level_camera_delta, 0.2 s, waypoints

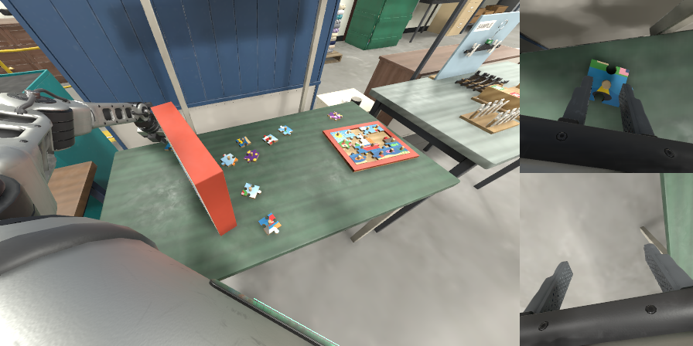R 463 225 81, 0 100 0, -27 0 96, 88. L -401 502 590, 1 91 40, 100 0 -1, 33. Base. Head 24 51. Camera 545, 0 78 63, 100 0 0

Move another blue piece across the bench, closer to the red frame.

R500500500 L500515504501500501500 B500500500
